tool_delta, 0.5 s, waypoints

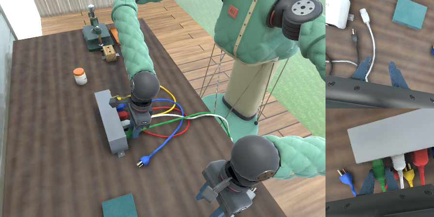R -96 661 487, -24 97 -10, -37 0 93, 25. L 117 585 199, -31 94 -13, -38 0 93, 46. Camera 712, 1 74 67, 100 -1 0

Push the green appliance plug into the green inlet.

R507500503500500500490 L500500500
